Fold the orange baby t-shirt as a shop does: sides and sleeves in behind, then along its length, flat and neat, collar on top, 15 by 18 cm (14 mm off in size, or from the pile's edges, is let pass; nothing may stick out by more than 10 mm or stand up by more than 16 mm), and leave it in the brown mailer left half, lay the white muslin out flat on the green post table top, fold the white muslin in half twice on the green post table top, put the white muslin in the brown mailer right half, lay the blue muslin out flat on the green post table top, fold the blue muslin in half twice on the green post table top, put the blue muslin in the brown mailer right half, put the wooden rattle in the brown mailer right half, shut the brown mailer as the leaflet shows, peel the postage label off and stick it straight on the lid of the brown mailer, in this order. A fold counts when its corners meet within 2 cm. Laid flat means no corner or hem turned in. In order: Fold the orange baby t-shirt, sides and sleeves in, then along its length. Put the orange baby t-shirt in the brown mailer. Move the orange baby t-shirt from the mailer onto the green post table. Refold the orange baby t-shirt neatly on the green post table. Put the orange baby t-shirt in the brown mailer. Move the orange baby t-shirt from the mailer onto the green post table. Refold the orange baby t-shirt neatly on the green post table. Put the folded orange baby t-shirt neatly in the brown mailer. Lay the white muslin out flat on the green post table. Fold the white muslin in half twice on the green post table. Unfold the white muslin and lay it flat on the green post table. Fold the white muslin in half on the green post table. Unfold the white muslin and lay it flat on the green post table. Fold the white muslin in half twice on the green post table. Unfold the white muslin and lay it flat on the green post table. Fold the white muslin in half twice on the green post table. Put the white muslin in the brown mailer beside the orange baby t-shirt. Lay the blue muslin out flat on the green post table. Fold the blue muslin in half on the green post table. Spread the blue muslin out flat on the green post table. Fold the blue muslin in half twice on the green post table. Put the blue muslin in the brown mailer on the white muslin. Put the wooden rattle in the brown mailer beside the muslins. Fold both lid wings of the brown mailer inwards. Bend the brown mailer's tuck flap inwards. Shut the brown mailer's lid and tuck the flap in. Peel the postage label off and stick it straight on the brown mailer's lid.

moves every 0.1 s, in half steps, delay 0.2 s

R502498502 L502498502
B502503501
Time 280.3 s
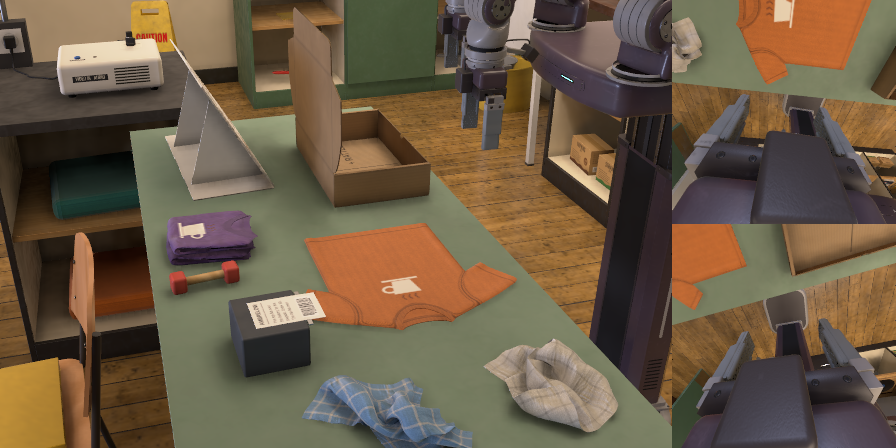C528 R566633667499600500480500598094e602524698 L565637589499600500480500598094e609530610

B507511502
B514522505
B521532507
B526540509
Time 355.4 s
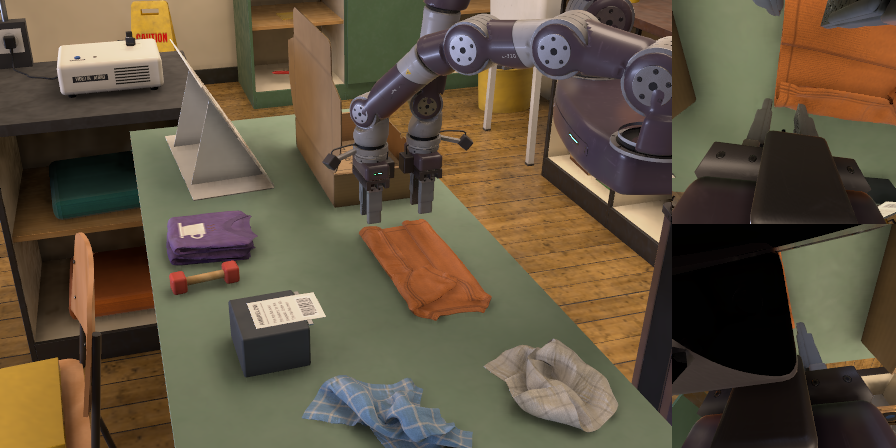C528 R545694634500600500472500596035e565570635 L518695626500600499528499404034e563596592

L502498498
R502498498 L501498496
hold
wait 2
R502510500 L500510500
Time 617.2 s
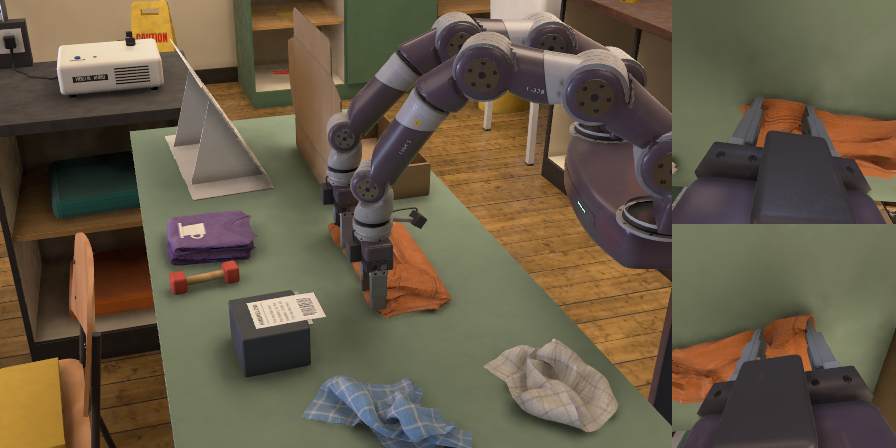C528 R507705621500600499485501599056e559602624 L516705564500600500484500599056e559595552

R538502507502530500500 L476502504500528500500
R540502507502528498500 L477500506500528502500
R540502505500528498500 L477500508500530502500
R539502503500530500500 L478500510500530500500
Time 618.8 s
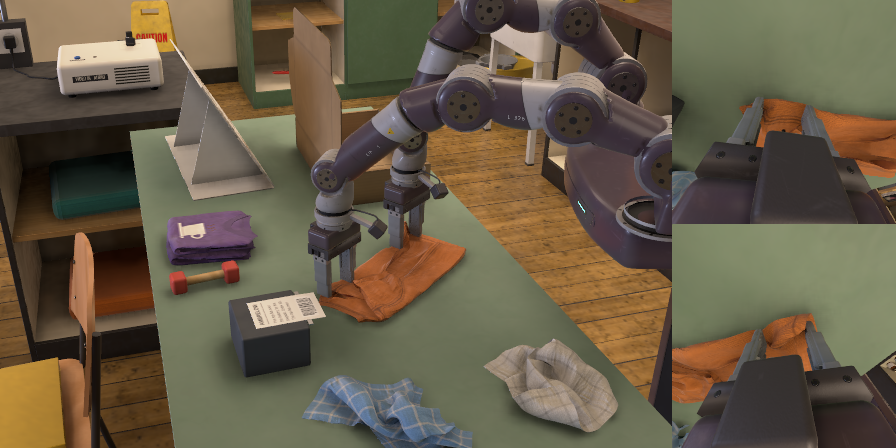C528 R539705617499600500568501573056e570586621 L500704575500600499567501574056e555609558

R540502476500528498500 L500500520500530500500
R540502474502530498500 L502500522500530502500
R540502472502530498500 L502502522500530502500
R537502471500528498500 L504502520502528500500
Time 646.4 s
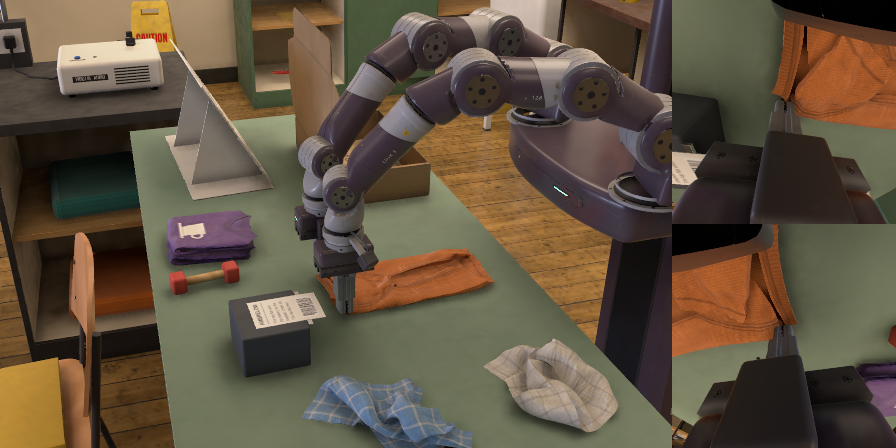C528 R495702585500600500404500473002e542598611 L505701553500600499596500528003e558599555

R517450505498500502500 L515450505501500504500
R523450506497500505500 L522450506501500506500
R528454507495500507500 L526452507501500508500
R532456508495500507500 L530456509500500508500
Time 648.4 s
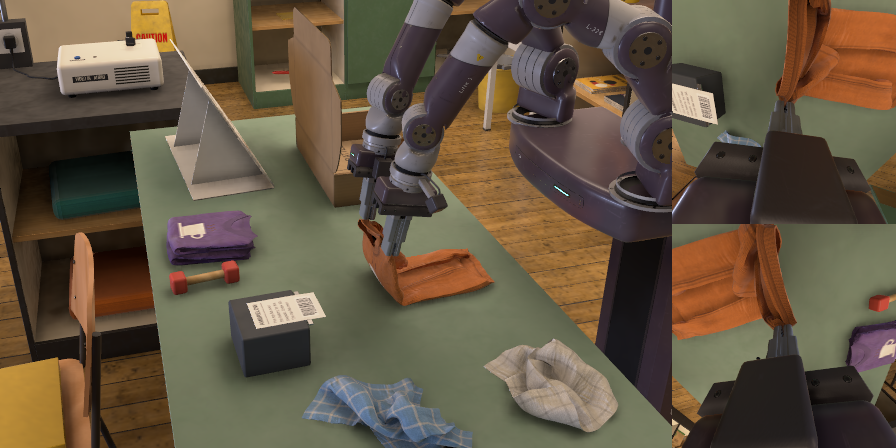C528 R516678591482598488406479474002e563567620 L524677559479598500594521528003e581568558

R502498502
B499500500
B489500500
B474500500
B461500500
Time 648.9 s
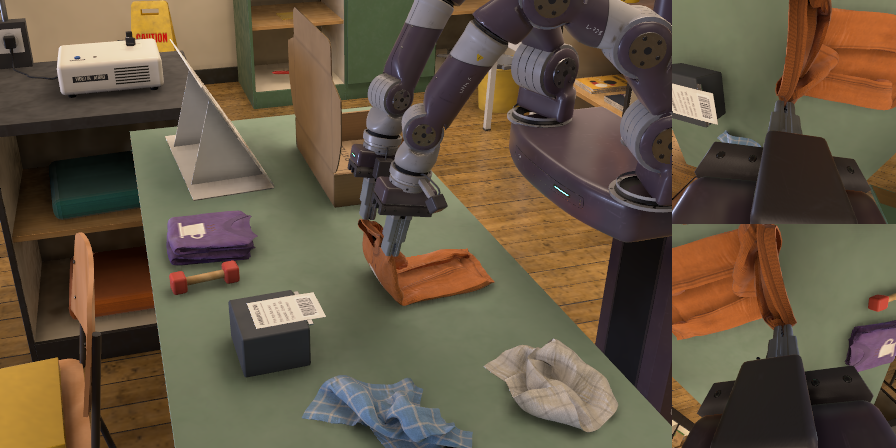C528 R516678591482598488406479474002e565567621 L524678559479598500594520528003e583568558

B454500500
B455500500
B464500500
B479500500
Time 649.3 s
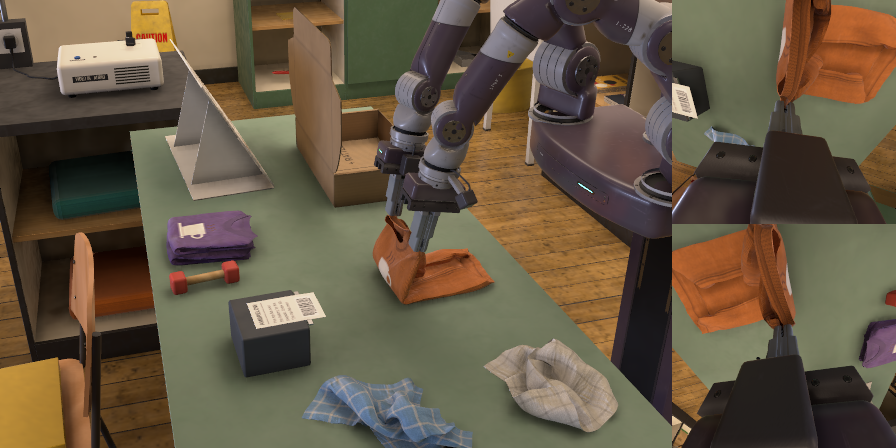C528 R534677596481598488406479474002e583566626 L543677564478598500594521528003e601568563

hold
hold
hold
hold
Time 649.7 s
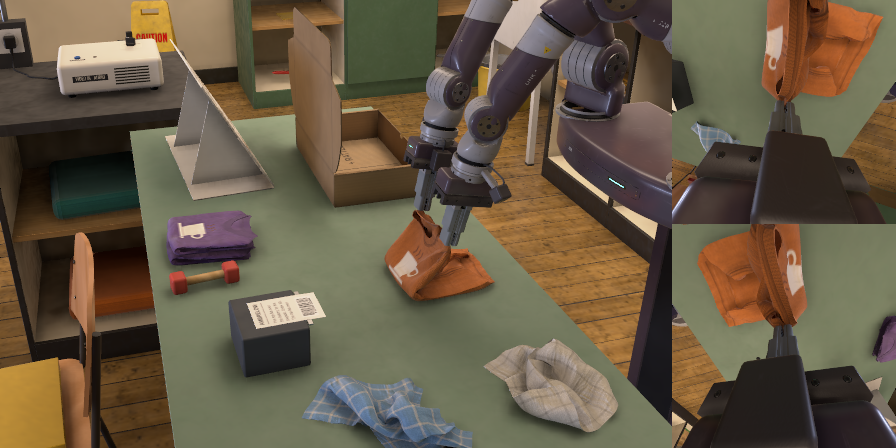C528 R541677598482598488406479474002e588567627 L549677566478598500594521528003e605568565

hold
hold
hold
hold
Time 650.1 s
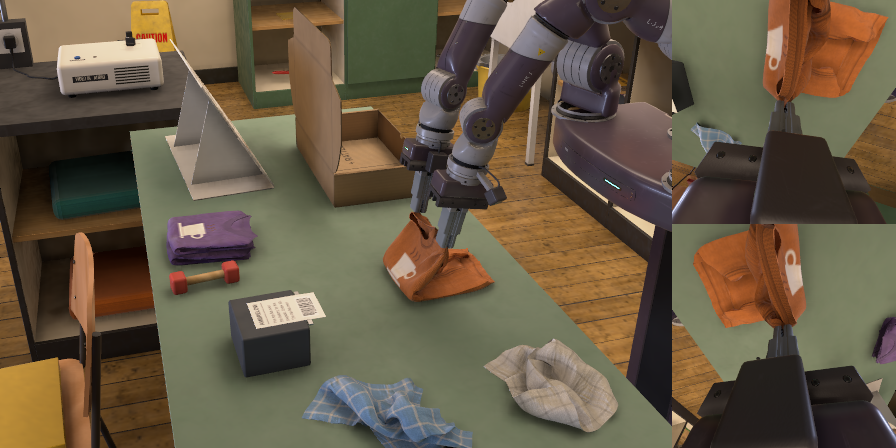C528 R541677598482598488406479474002e588567627 L549677566478598500594521528003e606568565

hold
hold
hold
hold
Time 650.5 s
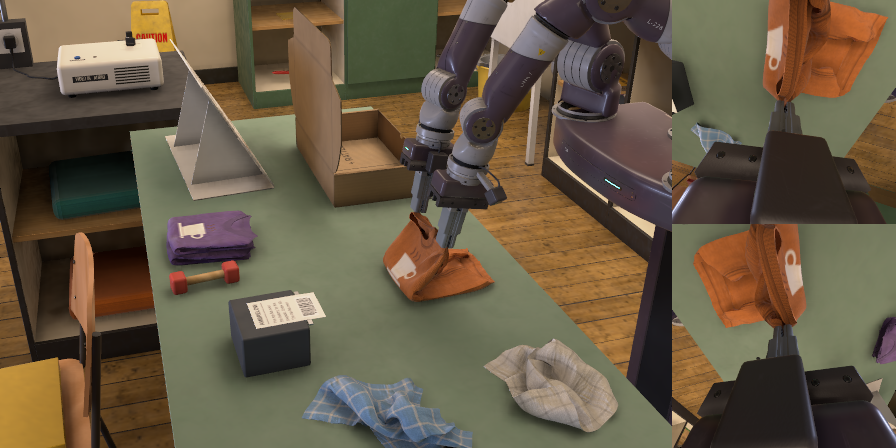C528 R540678598482598488406479474002e588567627 L549678565479598500594520528003e606568565

R507504503 L507504503
R513508504500500502500 L515508503500500502500
R520512506499500504500 L521512504499500504500
R526516507 L527516505
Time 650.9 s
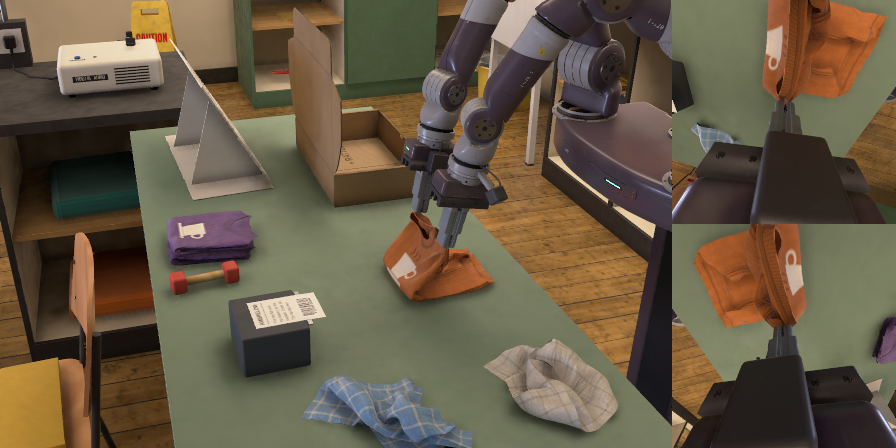C528 R541678598482598488406479474002e588567627 L550678566478598500594521528003e606568565

R528520509499500504500 L528520507499500504500
R528522509 L527524505
R526526509501500504500 L527526505496500503500
R524528508501500504500 L525528505496500503500
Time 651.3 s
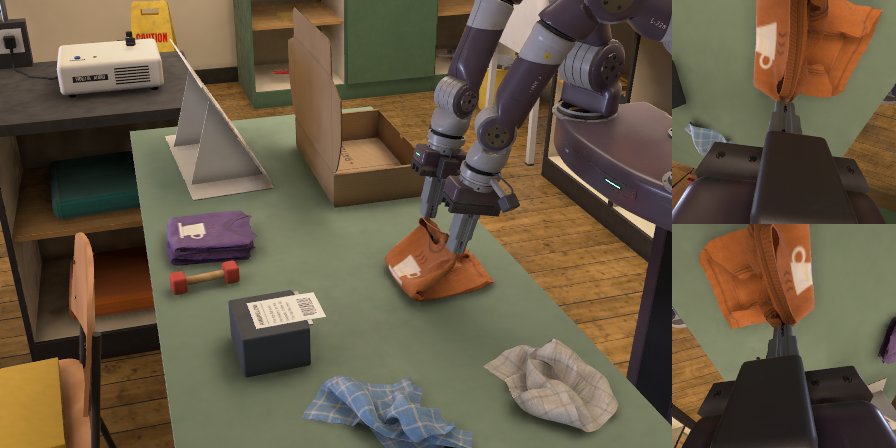C528 R547683600479597487407476474002e589568627 L555683567476597499593524527003e607569566

R523528506501500504500 L522526506499500504500
R522524506501502504500 L518524507499500504500
R518520507501502504500 L517520505
R513514504 L513514504498500502500
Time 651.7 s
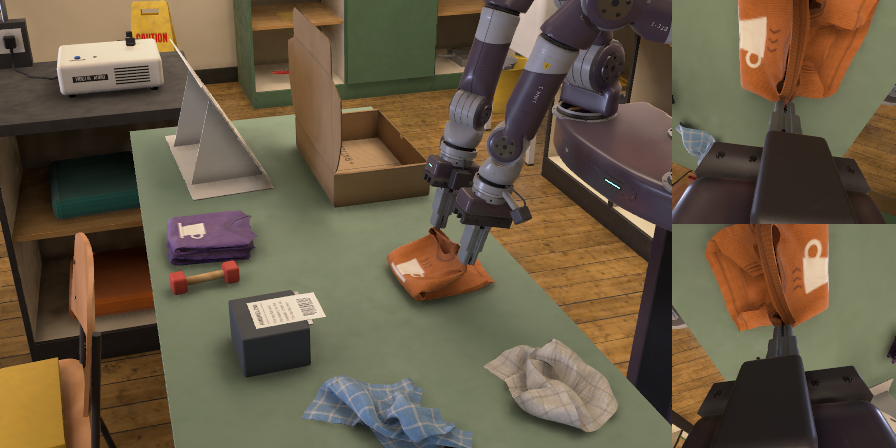C528 R551689601476596488407474474002e592573627 L560689568473596498593526527003e608574567

hold
L502500500
hold
hold
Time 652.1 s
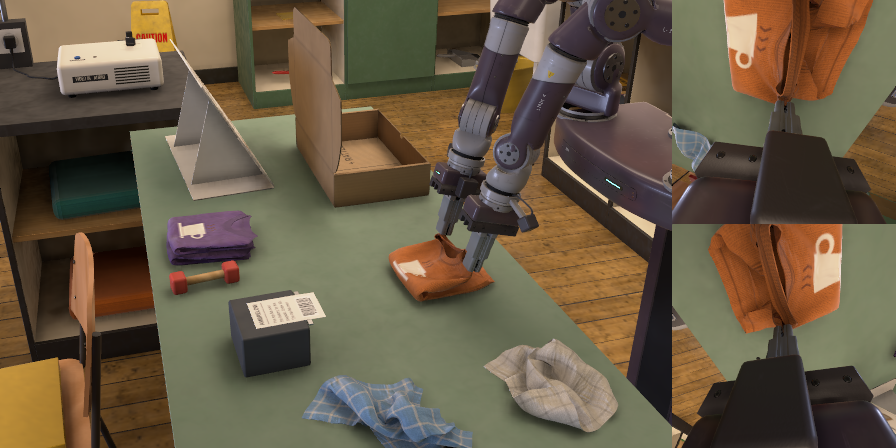C528 R553692602475596488407473474002e594575627 L562692569472596497592528527003e610576568

R502498502
hold
L502498502
L500496502
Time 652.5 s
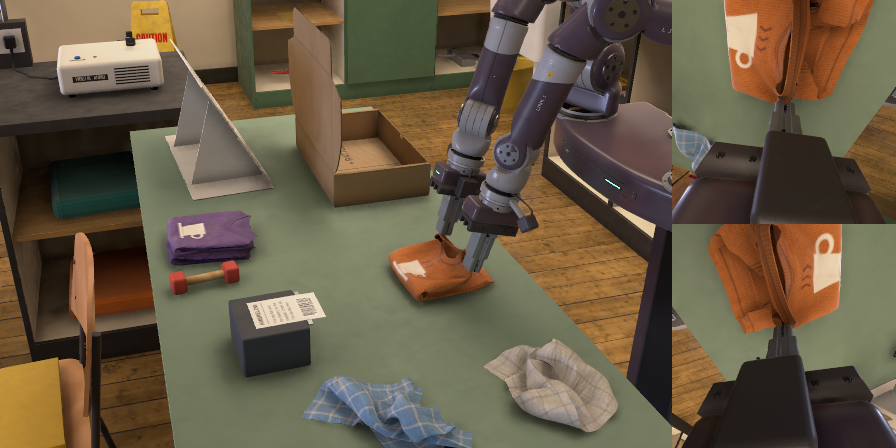C528 R553692602475596488407473474002e594575627 L562692568472596497592527527003e611576568

hold
hold
hold
hold
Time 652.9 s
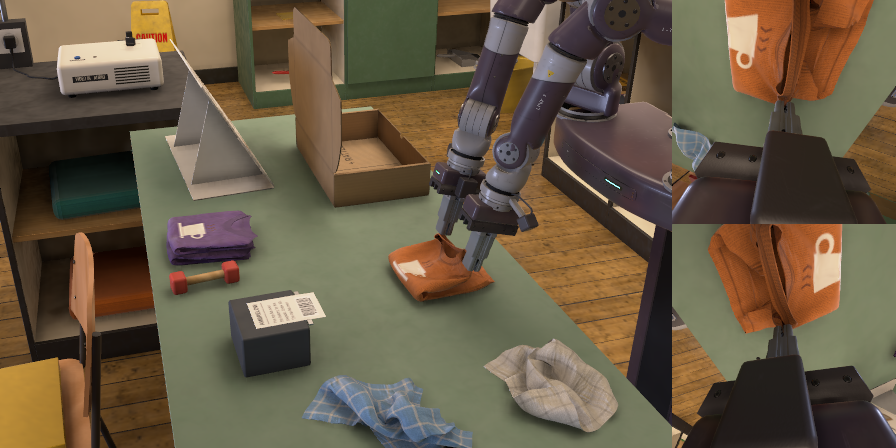C528 R553692602475596488407473474002e594575627 L562692569472596497592527527003e611576568

L502500500
R504504501 L504504501498500498500
R507508503502500500500 L506510501
R511514502504500499500 L508514500497498496500
R513518504504500497500 L508518500497498496500
R513522504504502497500 L509524502497500494500
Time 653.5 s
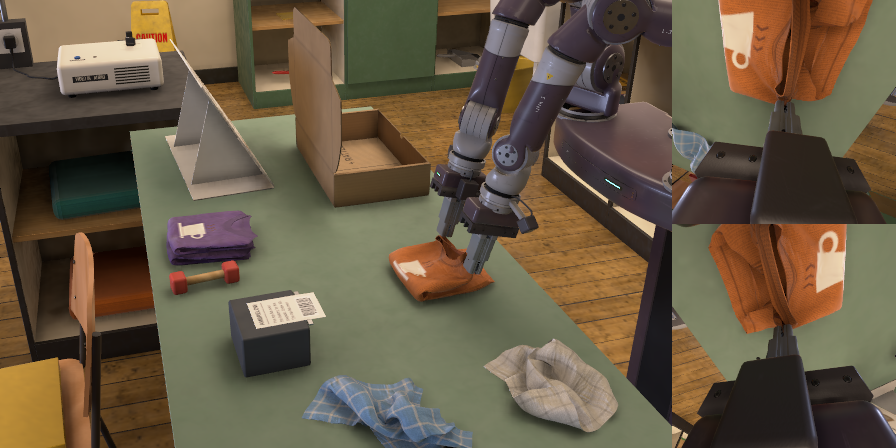C528 R555694602476596490407474474002e595577627 L562694569474597495593526527003e610578568

R513524504506502497500 L511526502499498494500
R511522504506500497500 L509522502499498496500
R509520502504500497500 L508520500499500496500
R509518502502500498500 L506516501499500496500
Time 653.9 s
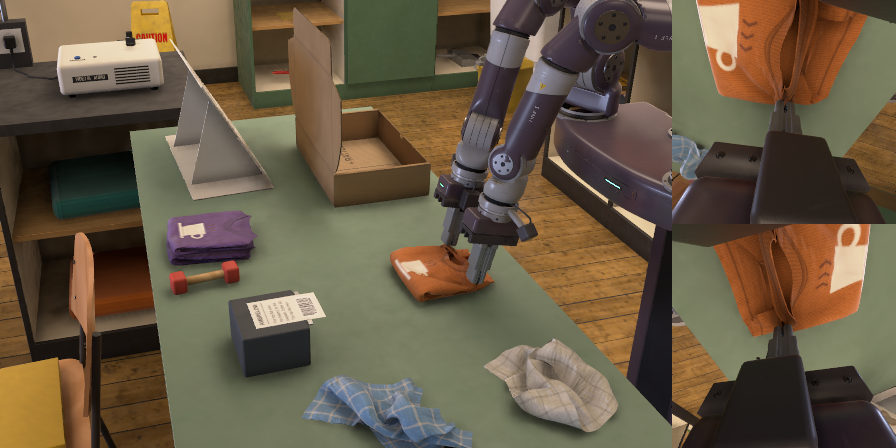C528 R557699603478597493406477474002e594581625 L564700569478597494593523528003e608582569

R507512503502500498500 L504512501
R502504502 L504506501
hold
hold
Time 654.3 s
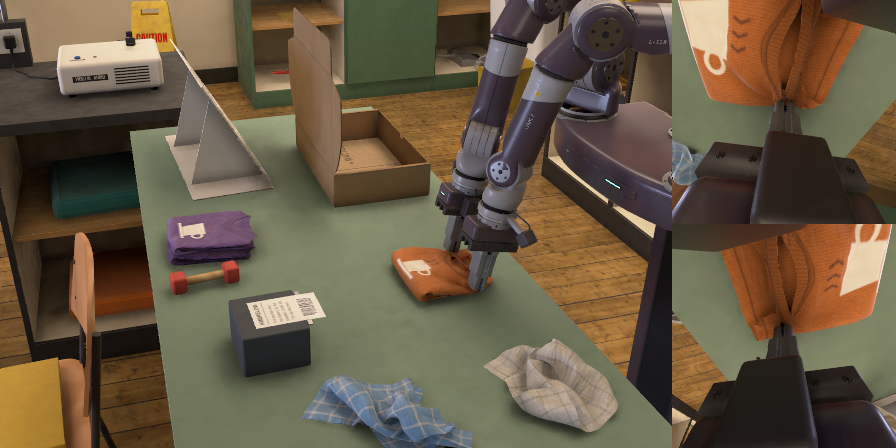C528 R558703603480598495406479473002e593583624 L565702569480598494594521528003e607584570

hold
hold
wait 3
R502506500 L500500502501500496510
R502510500 L500498502502500491514
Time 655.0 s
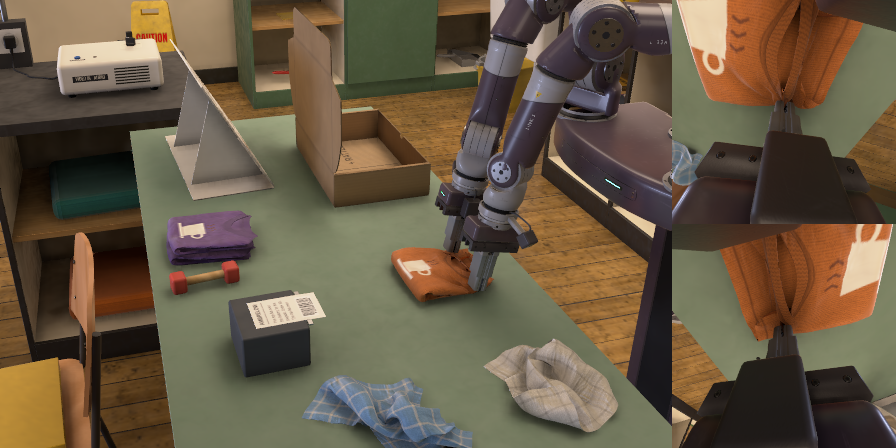C528 R558702603480598495406479473002e593583624 L565702569480598494594521528003e607584570

L504500501502500487500
L507498505502500487500
L514500508504500487500
L520500510504500487500
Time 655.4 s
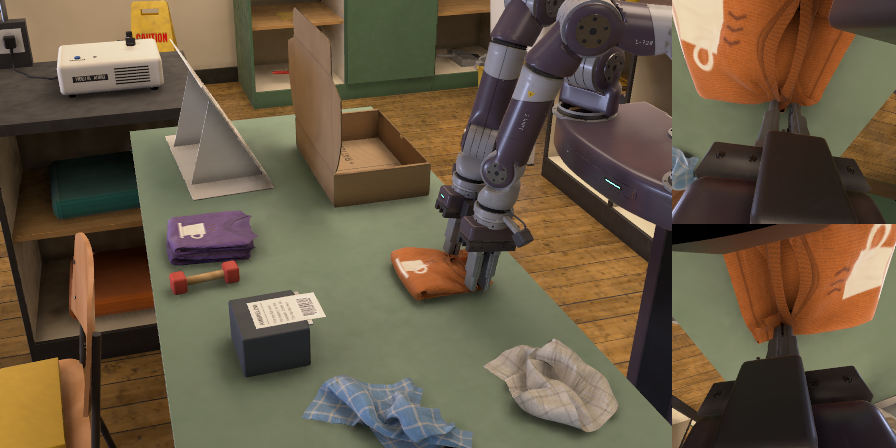C528 R558704603480598495406479473002e593584624 L565702570488599495595513528017e600582570

L523502512504500489500
L525502514504500491500
Re500502502 L523502514502500491500e491498506
L518504511502500491500
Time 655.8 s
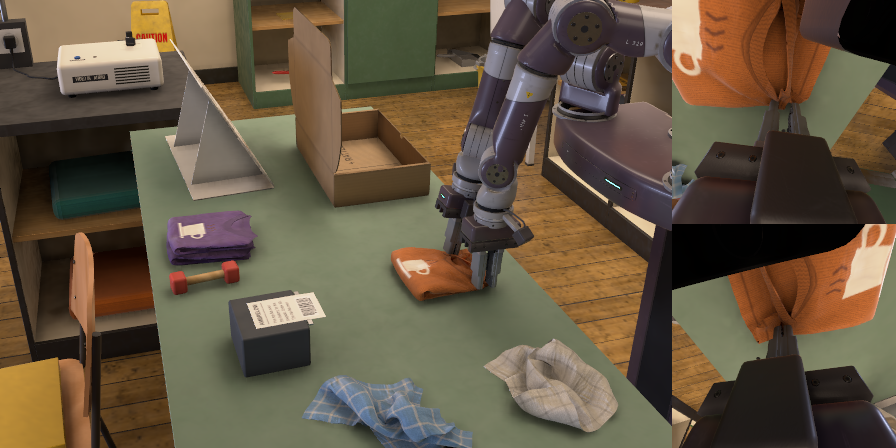C528 R558704603480598495406479473002e593584624 L570703572497600498596504528017e598582571

L509504506
L504504501
hold
hold
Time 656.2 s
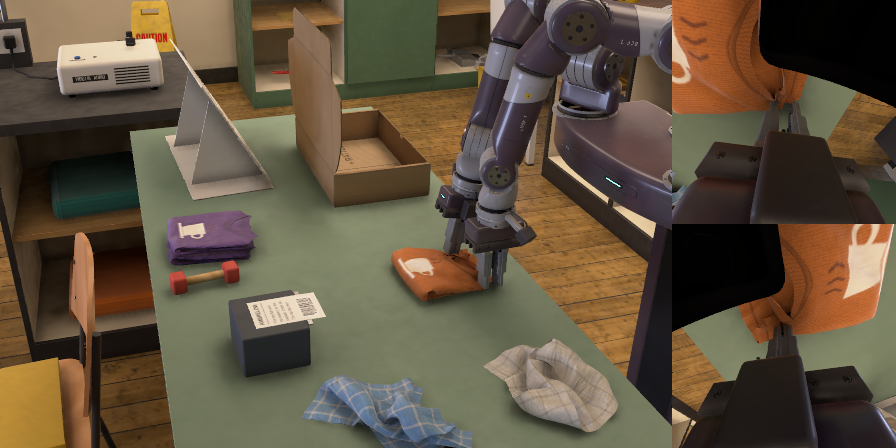C528 R558704603480598495406479473002e593585624 L572704574500600499596500528017e597582571

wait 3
L502500500
hold
hold
L502500500
R502500500500500500510
R502498500501500496507
R504498501502500491512
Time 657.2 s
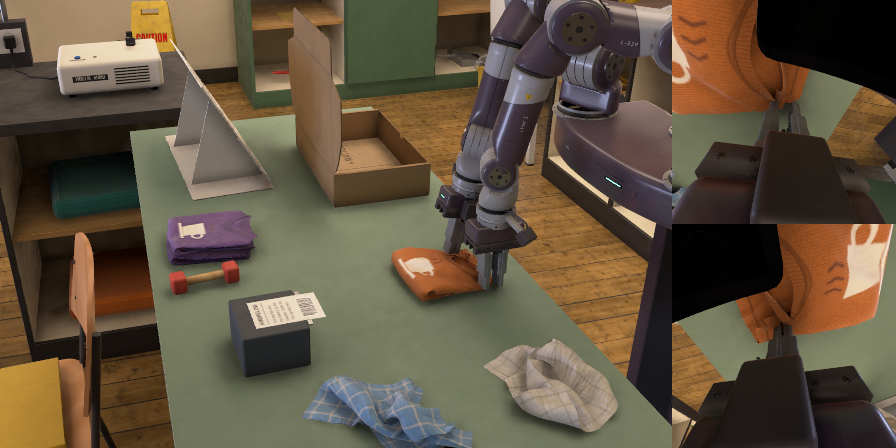C528 R558704603480598495406479473005e593585624 L572704574500600499596500528017e597582571

R506498501502500489500
R511498502504500489500
R515500505504500487500
R522502508504500487500
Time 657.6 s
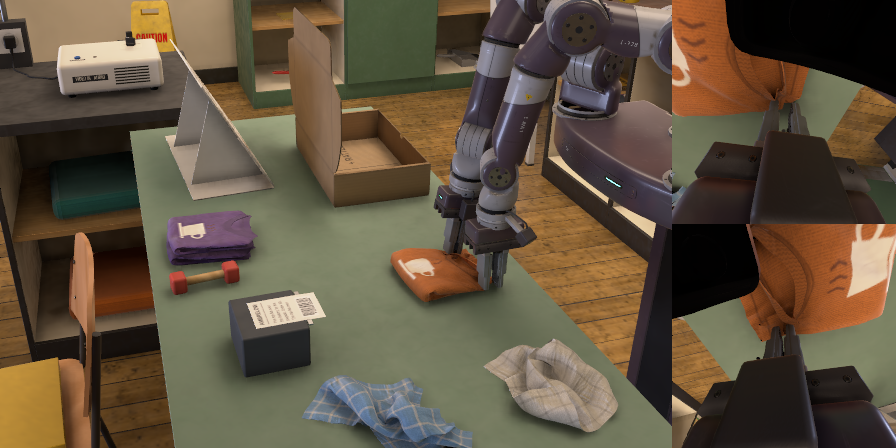C528 R559703603487599497405487473007e587582621 L572704574500600499596500528017e597582571

R524502510504500489500
R528500509502500491500
R526502507502500491500
R522504508502500491500
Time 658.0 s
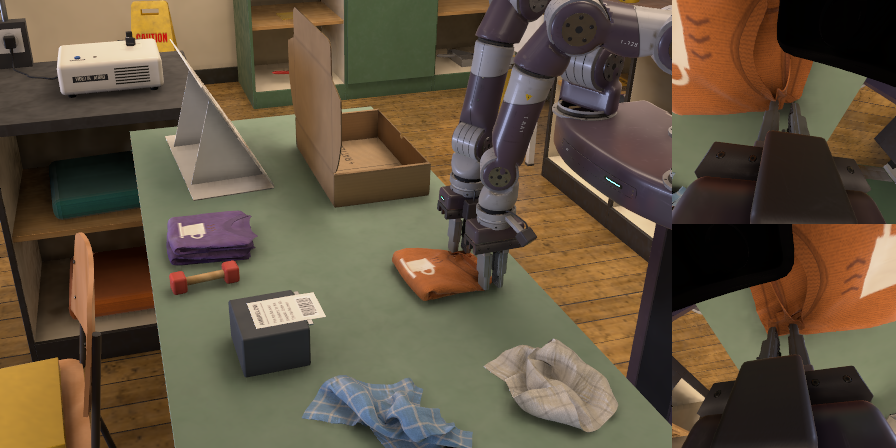C528 R564704605496600499404495473017e585581619 L572704574500600499596500528017e597582571

R513502506501500494500
hold
hold
hold
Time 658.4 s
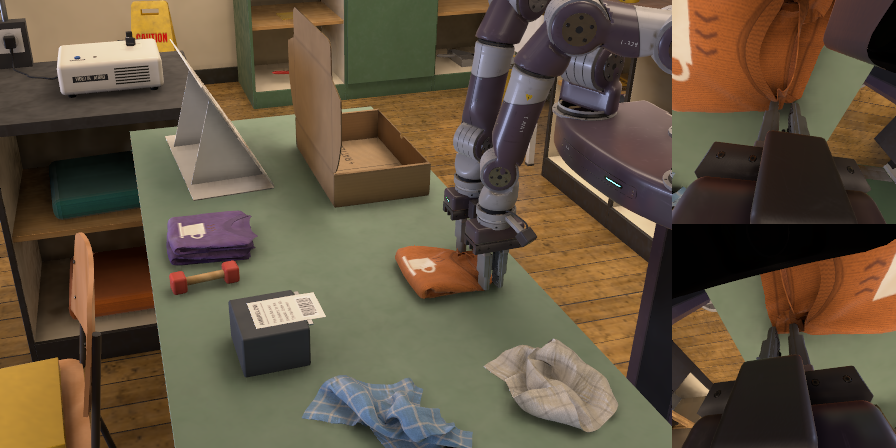C528 R567704606500600500404500473017e584581619 L572704574500600499596500528017e597582571

hold
hold
R502500502
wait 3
R500484500500500500504 L502484500500500500504
R498468500500500500512 L501466496500500500512
R494458501 L500456492
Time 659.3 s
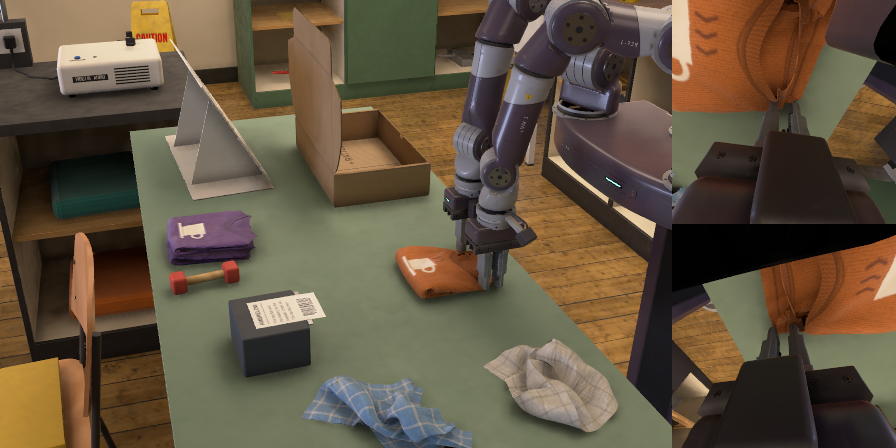C528 R566703606500600500404500473021e585580620 L572703574500600499596500528017e598581571

R488452500502500500512 L493450487500500500512
R465446496 L476448478
R444450492500500500511 L456452472500500498511
R428462487 L441464470
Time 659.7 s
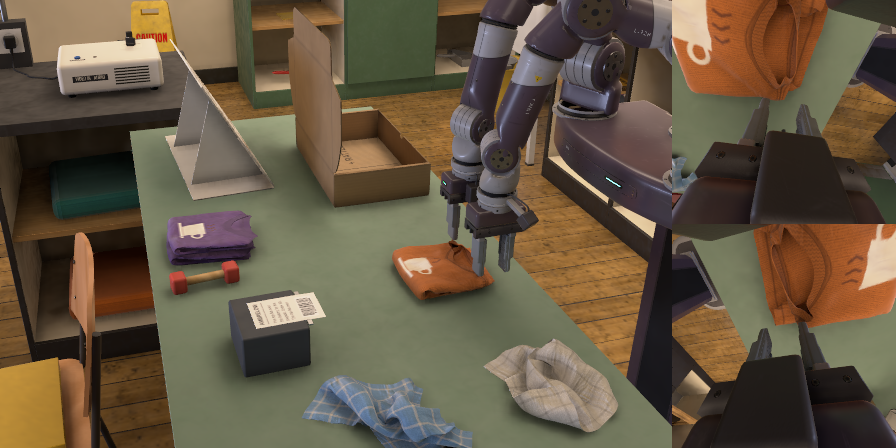C528 R562693606500600500404500473041e587573623 L570692570500600500596500528041e602574568

R426476485500500500505 L438478473500500500505
R432488484 L441490479
R442496483500500502503 L446498486498500502503
R454500484 L457500490
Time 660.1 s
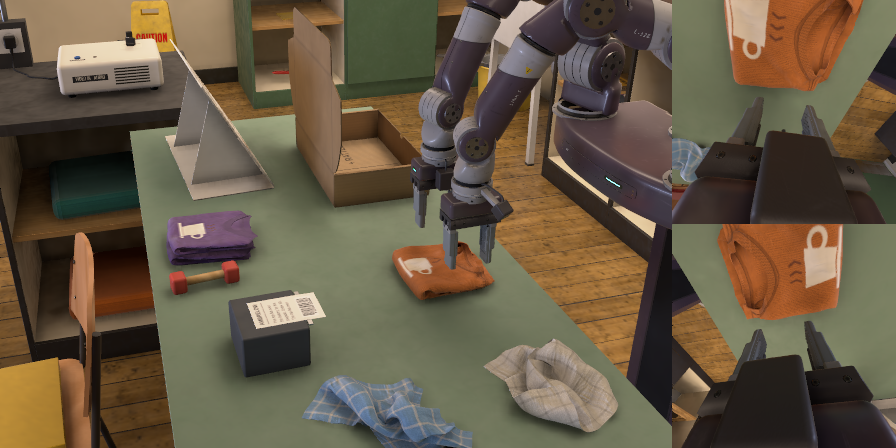C528 R546687603500600500404501473057e582574624 L556687564501600500596499528057e598575564

R467500488 L468498494
R483498495 L485498497500500500500
hold
hold
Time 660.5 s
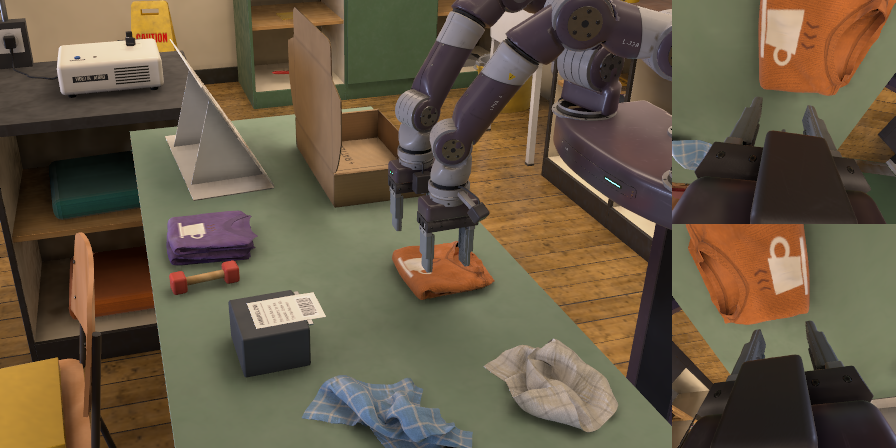C528 R538687600500600501404500473060e578578623 L549687563501600499596499528060e595578563

L502498502
hold
hold
R495504495500500500487 L494504501500500500487
R488510492500500500474 L486510503500500500474
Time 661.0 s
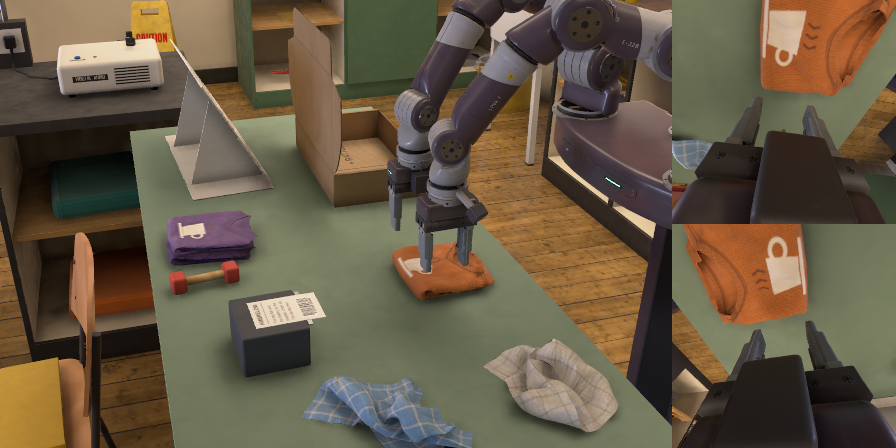C528 R538687600500600500404500473060e579578623 L549687563501600499596499528060e595579563

R486514492 L482514503
R486514492500500500487 L482514503500500502487
R488512492 L482512503
R486510490500500500488 L483512505500500500488
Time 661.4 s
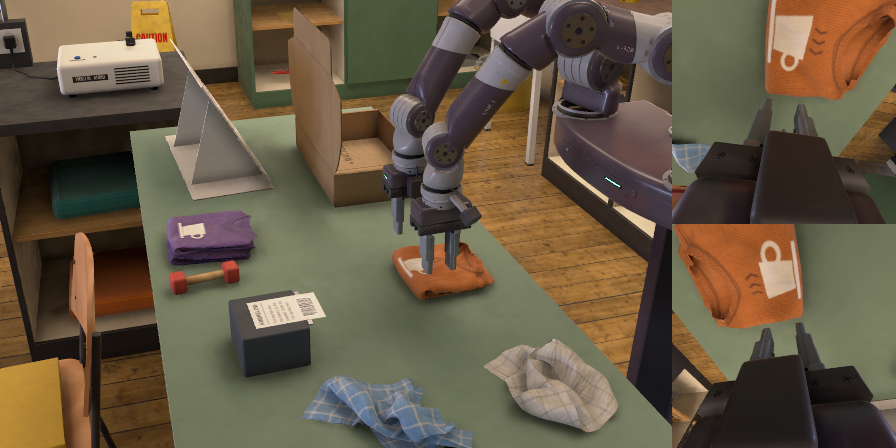C528 R535690598500600501404500473021e576582622 L545690563501600499596499528021e592582564

R486512490 L482510503
R488512492 L484510503
R493506495 L492508501
hold
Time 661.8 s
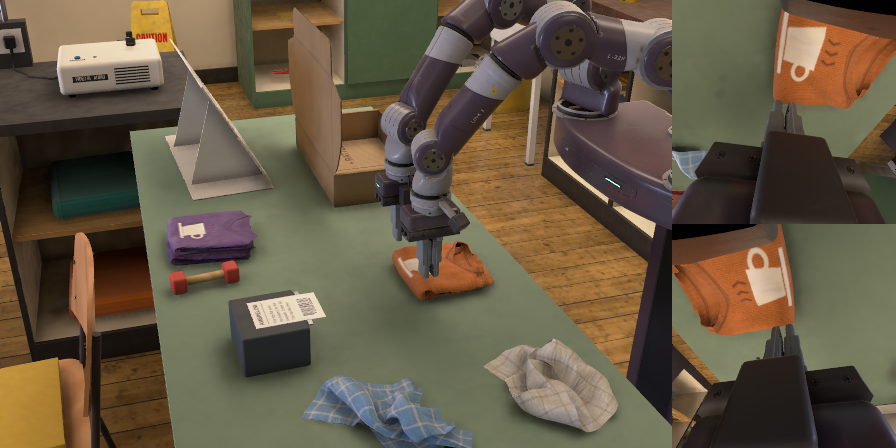C528 R532693596501600501404501473007e574586620 L541693564501600499596499528007e589587564

hold
hold
hold
hold
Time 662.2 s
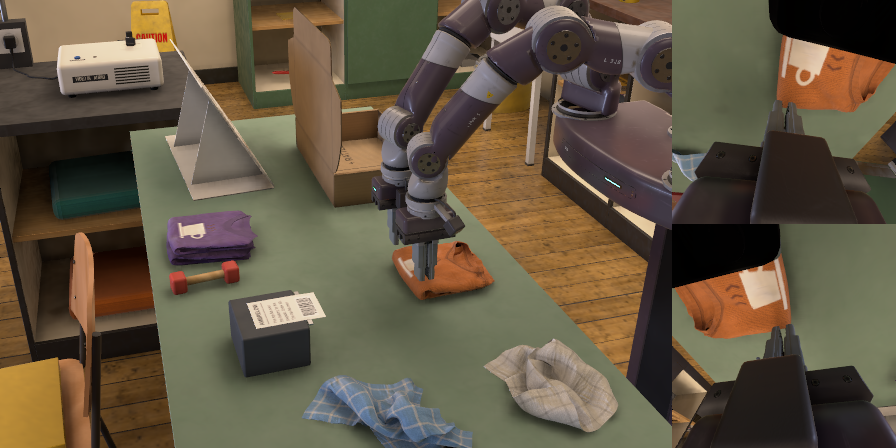C528 R531693596500600501404500473007e573586620 L540693564501600500596499528007e589587564

R500518502 L500514502
R501536504 L499532504
R501540504 L498538502
R500534502 L502534500
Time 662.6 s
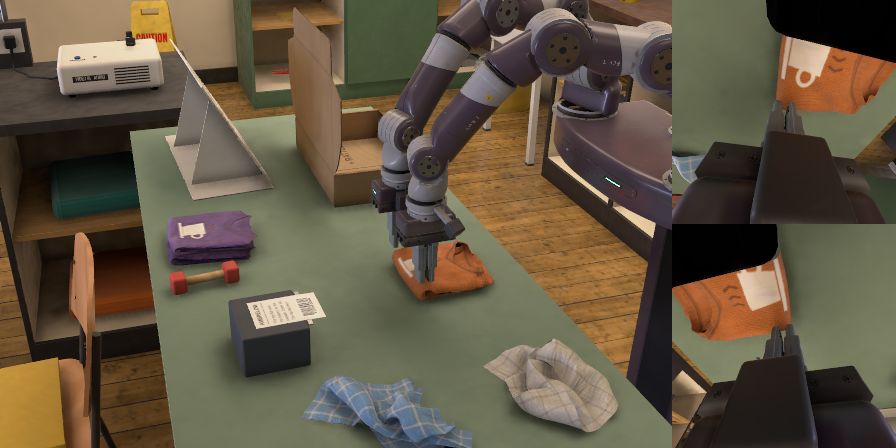C528 R531697596500600501404501473007e572589620 L540697564501600500596499528007e588590564

R502528500 L504528499
R504522499 L502522500
R502514500 L502514502
R502510502 L502508502
